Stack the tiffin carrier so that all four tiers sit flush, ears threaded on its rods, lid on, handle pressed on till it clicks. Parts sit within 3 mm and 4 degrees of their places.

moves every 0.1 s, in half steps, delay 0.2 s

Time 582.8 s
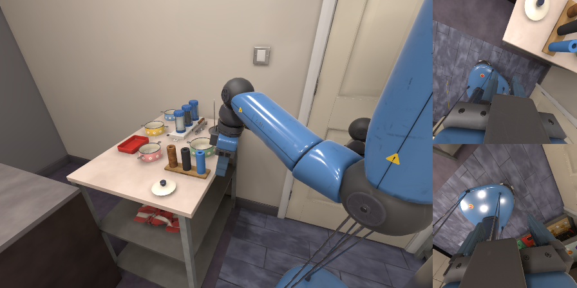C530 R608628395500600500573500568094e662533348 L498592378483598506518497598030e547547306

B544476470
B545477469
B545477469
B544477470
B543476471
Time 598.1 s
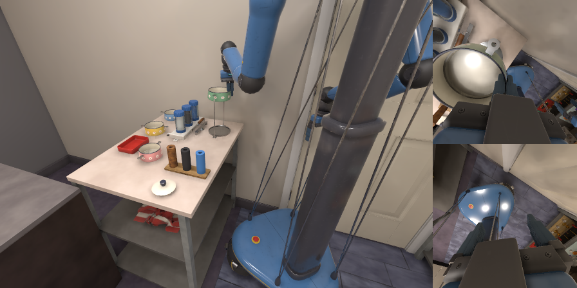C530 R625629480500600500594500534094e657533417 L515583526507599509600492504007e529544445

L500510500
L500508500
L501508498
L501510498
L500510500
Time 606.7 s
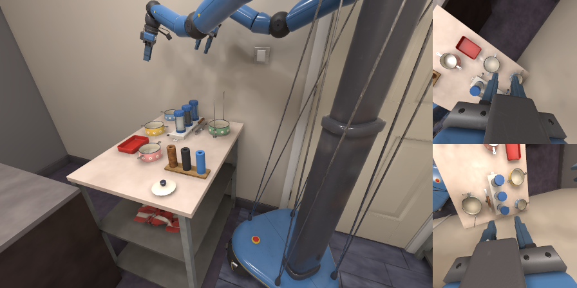C530 R477528533465593502412466532042e565500497 L404538539465594503491494599030e479500481

R500530500e500532500 L500530500e500534500
R500538500e500538500 L500536500e500540500
R500544500e500542500 L500544500e500544500
R501550498e503546499 L500550500e501546498
R501550498e503546499 L500550500e501546498
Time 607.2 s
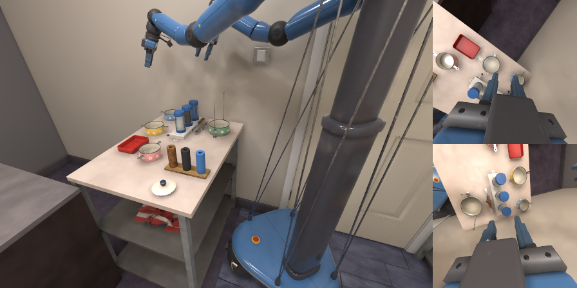C530 R477538533465594502412466532042e565510497 L404548539465594503492494599030e478510481

R501546498e500544500 L503546499e501544498
R502540501e500540500 L503540499e501542498
R502538501e500540500 L500538500e500540500
R500540500e500540500 L500538500e500542500
R500540500e500540500 L500540500e500542500
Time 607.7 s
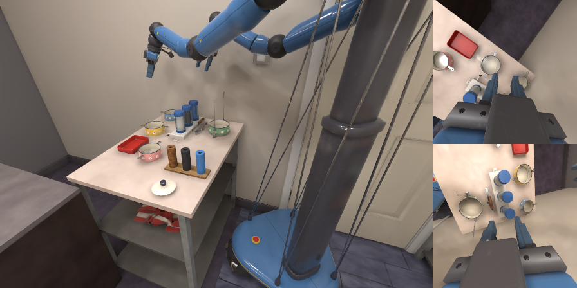C530 R477551533465594502412466532042e565522497 L404561539465594503492494599030e479522481

R501540498e500542500 L500542500e500542500
R501542498e500542500 L500542500e500544500
R500542500e500542500 L501540498e500544500
R500540500e500542500 L501540498e500544500
R500542500e500542500 L500544500e500544500
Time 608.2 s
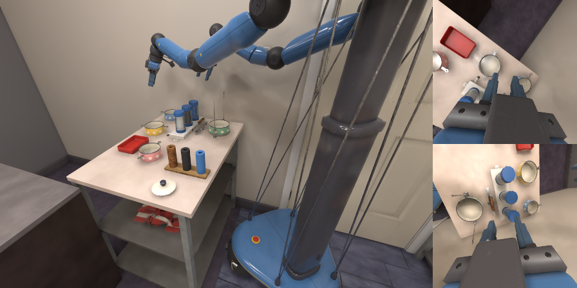C530 R477563533465594502412466532042e565534497 L404573539465594503492494599030e479534481

R501540498e500542500 L500540500e500542500
R500542500e500542500 L502540501e500542500
R502544501e502542501 L502542501e501544498
R503542499e500542500 L500542500e500542500
R501540498e500542500 L500540500e500542500
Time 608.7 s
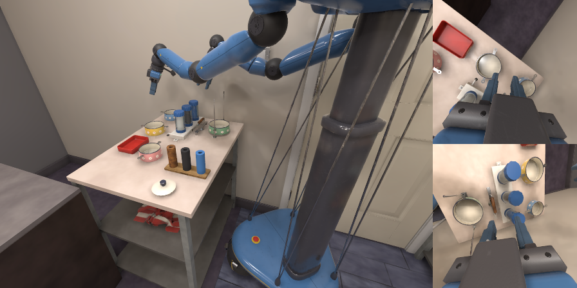C530 R477575533465594502412466532042e565546497 L404585539465594503492494599030e479546481

R500540500e500542500 L501540498e501544498
R500542500e500542500 L501542498e501544498
R500540500e500540500 L500542500e500542500
R500540500e500540500 L500540500e500542500
R500538500e500540500 L500538500e500542500
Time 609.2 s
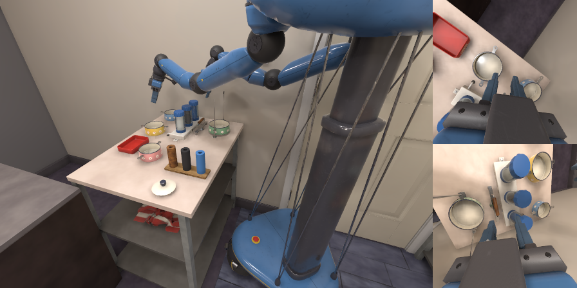C530 R477587533465594502412466532042e565558497 L404597539465594503491494599030e479557481

R501540498e500542500 L500538500e500542500
R501542498e500544500 L500542500e500544500
R502544501e500544500 L501544498e501544498
R502542501e500542500 L501542498e501544498
R500540500e500540500 L500538500e500542500
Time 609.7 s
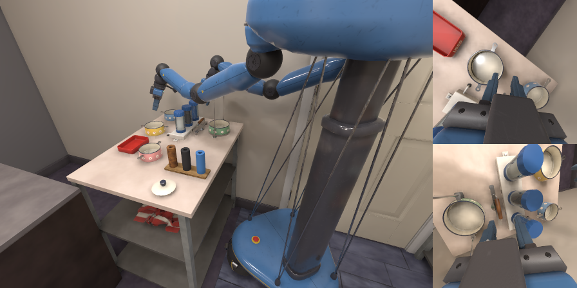C530 R477599533465594502412466532042e565570497 L404608539465594503492494599030e479569481

R501538498e500540500 L502538501e500542500
R501532498e500538500 L502534501e500540500
R500526500e497534501 L500526500e499536502
R500520500e499524502 L500518500e500526500
R500514500e500514500 L500512500e500514500
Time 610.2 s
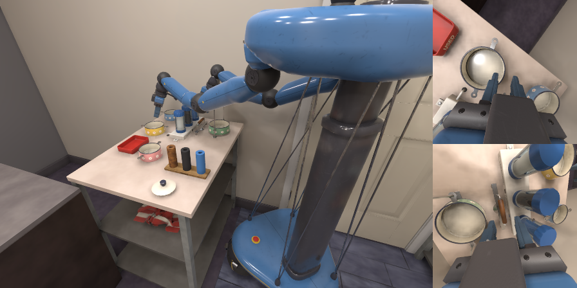C530 R477609533465593502412466532042e564580497 L404618539465594503492494599030e478580481

hold
hold
hold
hold
R494524498
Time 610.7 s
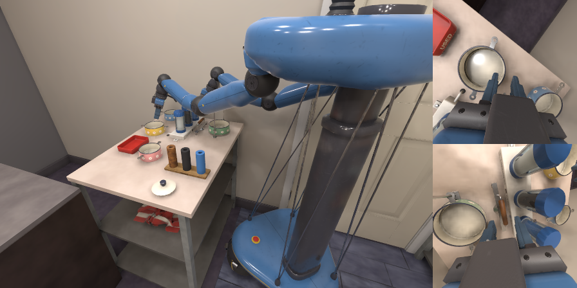C530 R477610533465593502412466532042e564582497 L404620539465594503491494599030e478582481

R488546498
R482560498
R477562500
R481550500
R487534500
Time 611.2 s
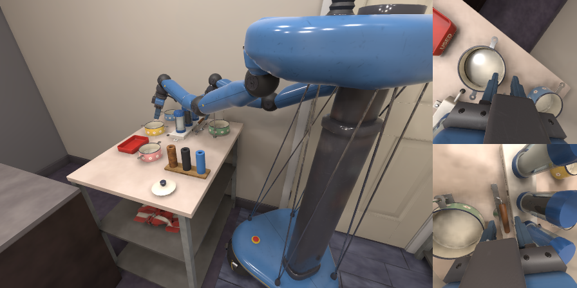C530 R473623533465594502412466532042e564582496 L404620539465594503491494599030e478582481

R491518501
R496508501
hold
hold
hold
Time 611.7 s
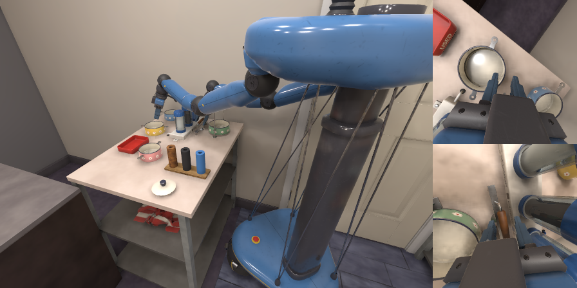C530 R471628533465593502412466532042e563580496 L404620539465594503491494599030e478582481

R500500500500502500460 L496518499500502500500
R500500500500502500460 L492538499
R500500500500500500460 L487550502
L482552502
L485542501
R503500499500500500471 L489526501
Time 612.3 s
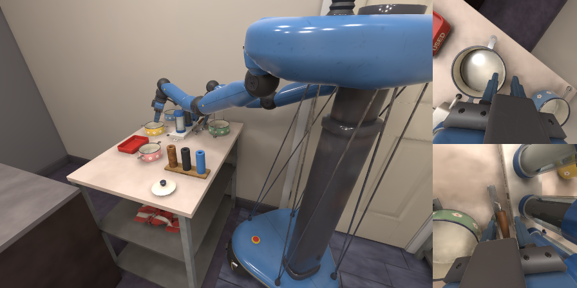C530 R471628533465593502412466533036e563580496 L401628540466594503492494600030e477581481

L494514500
L498506499
R500498500
hold
hold
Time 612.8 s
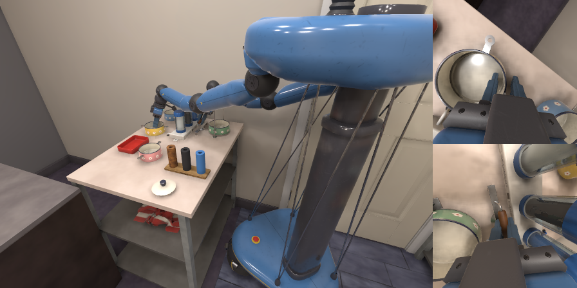C530 R471628533465593502412466533014e563581496 L399634540466594503492494600030e476579481

hold
hold
hold
L500500500500500500470
hold
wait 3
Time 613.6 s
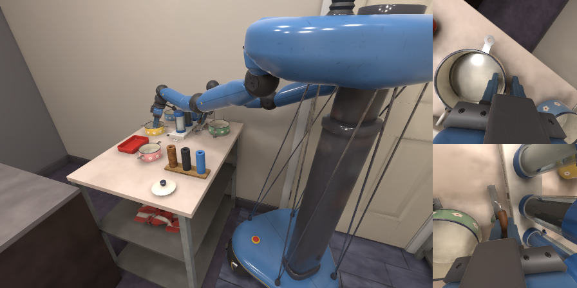C530 R471628533465594502412466533014e563580496 L399634540466594503492494600015e476579481

hold
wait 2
R500498500 L501496498
R500492500e500490500 L501490498e501496498
R500482500e500482500 L500482500e500484500
R501474498e500474500 L502474501e500474500
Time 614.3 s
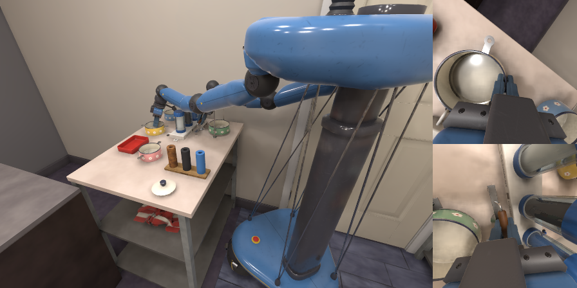C530 R471627533465594502412466533014e563580496 L399634540466594504492493599008e476579481

R503468499e500468500 L503466499e502468501
R503460499e500462500 L503458499e500464500
R503454499e500460500 L501452498e500460500
R501450498e499458502 L500448500e500460500
R500456500e499460502 L500454500e500462500
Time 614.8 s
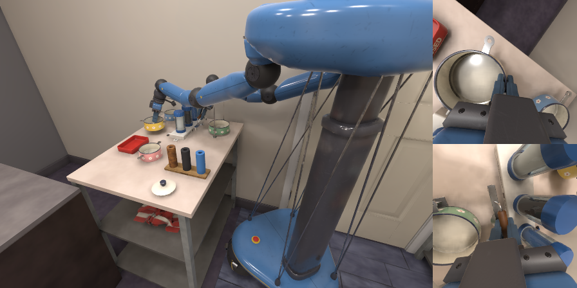C530 R471617533465594502412466533014e563571496 L399624540465594504492493599008e476570481

R500460500e499462502 L503460499e500464500
R502462501e500462500 L501462498e500464500
R503462499e502462501 L500462500e500462500
R503462499e500462500 L500460500e500462500
R501462498e500462500 L503460499e500462500
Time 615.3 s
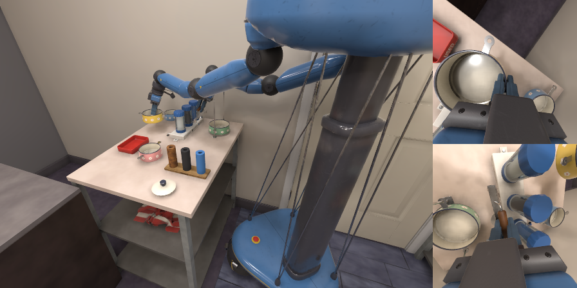C530 R471606533465594502412466533014e563560496 L399613540465594504492493599008e476559481

R501462498e500460500 L503462499e500462500
R501460498e500460500 L500460500e500460500
R500460500e499460502 L500458500e500462500
R502464501e499462502 L501462498e500464500
R502460501e502462501 L501460498e500462500
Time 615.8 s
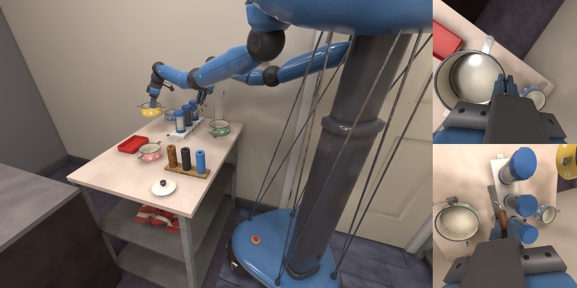C530 R471595533465594502412466533014e563549496 L399602540465594504492493599008e476548481

R501458498e500460500 L501460498e500462500
R501460498e500460500 L502460501e500462500
R503462499e500462500 L502460501e500462500
R502462501e502462501 L500460500e500462500
R500462500e500462500 L501460498e500462500
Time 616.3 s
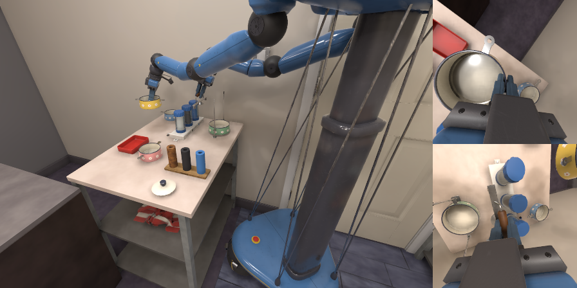C530 R471585533465594502412466533014e563539496 L399591540465594504492493599008e476538481

R500464500e500460500 L501462498e500464500
R501464498e500462500 L503464499e500464500
R503460499e500462500 L503460499e500462500
R503458499e500460500 L500458500e500460500
R502460501e500460500 L500458500e500460500
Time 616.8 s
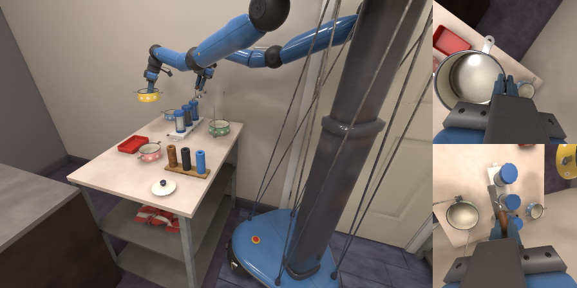C530 R471575533465594502412466533014e563528496 L399581540466594504492493599008e476528481

R500462500e500460500 L501460498e500462500
R501460498e500460500 L503460499e500462500
R501458498e500460500 L502458501e500460500
R501460498e500460500 L500460500e500460500
R503462499e500462500 L501460498e500462500
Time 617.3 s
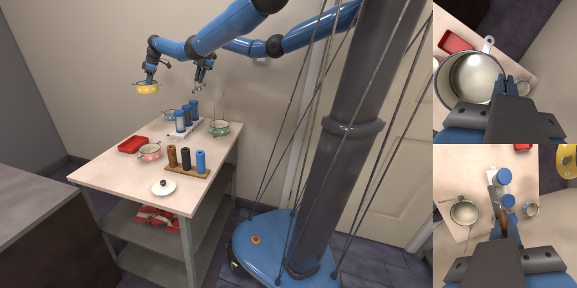C530 R471564533465594502412466533014e563517496 L399570540466594504492493599008e476516481

R502462501e502462501 L501460498e500462500
R502466501e500462500 L502466501e500462500
R501472498e500464500 L502474501e500464500
R501482498e500474500 L501482498e500476500
R500490500e500488500 L501488498e500490500
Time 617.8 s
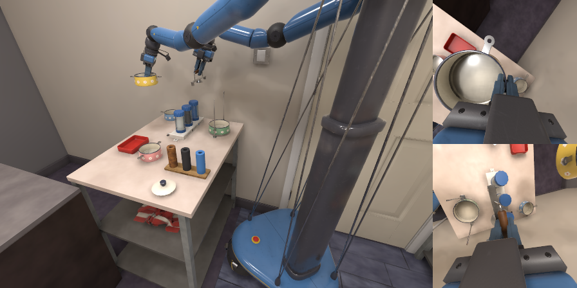C530 R471554533465594502412466533014e563507496 L399561540466594504492493599008e476506481

hold
hold
hold
hold
R504498499500502500500 L504496499500502500500
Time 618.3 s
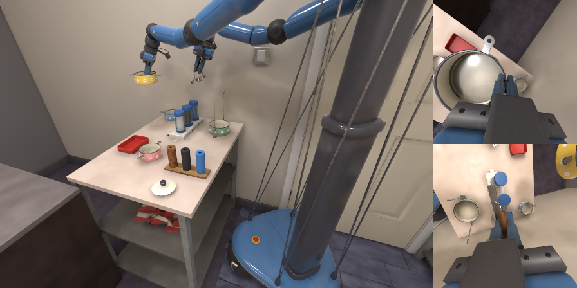C530 R470554533465594502412466533014e563506496 L399560540466594504492493599008e476505481

R521502501501512498500 L528500497500512500500
R539508503501524496500 L558506492500524500500
R552512501501532496500 L576506488499532502500
R559512501502536494500 L584504489497536501500
R563514501502536494500 L588508490498538499500
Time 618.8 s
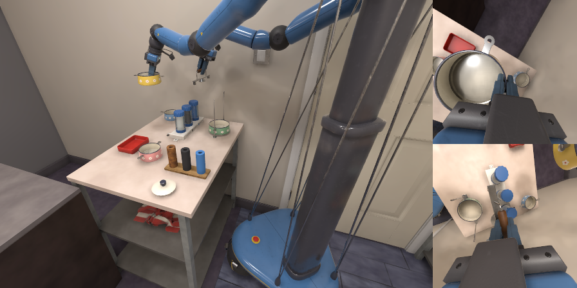C530 R478555534467594508418468546014e567515494 L409561539466594509508493599008e484520476

R564518499500536494500 L584508489500538500500
R569522496498536493500 L584510489501538498500
R573524496498536493500 L584510489499536497500
R584528491498536493500 L586508490498536499500
R592534485496534492500 L588508490498538499500
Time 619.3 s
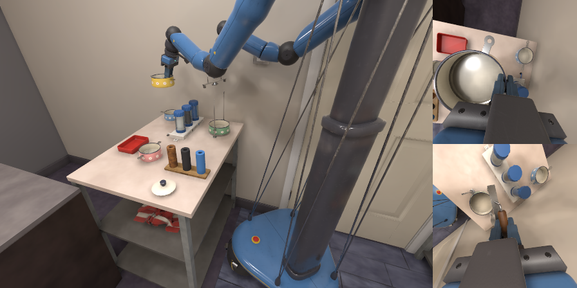C530 R496561533478596518437472572014e578529489 L433564536472594520543493590008e498537466

R596538478496530494500 L587508488500538500500
R596542474495524496500 L586508490500538500500
R593546469492520497500 L587508488498536499500
R590546466492518499500 L584508489498536499500
R591548464494518500500 L582510488500538500500
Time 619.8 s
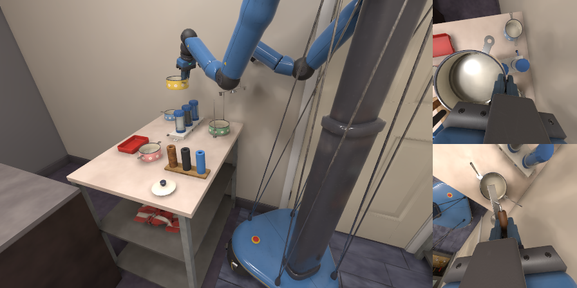C530 R522572527486597518457478588014e596544481 L457566533480594529572494569008e510546457

R590550461494520498500 L584510489500538500500
R588550461494526498500 L585510487500536500500
R586550460494530498500 L583508486500536500500
R586550460494532498500 L580508488498538499500
R586550460494534498500 L580510488498538499500
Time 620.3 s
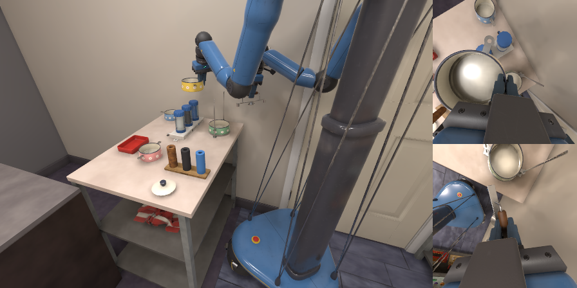C530 R547586516491598515478483596014e618554470 L480569529491594534592494540008e520551448

R583550461495536496500 L579510487500536500500
R581550460495536496500 L576510488501536498500
R580550460496536499500 L574512488500536500500
R580550458496536499500 L572514487500536500500
R583550457494536498500 L565518489500534500500
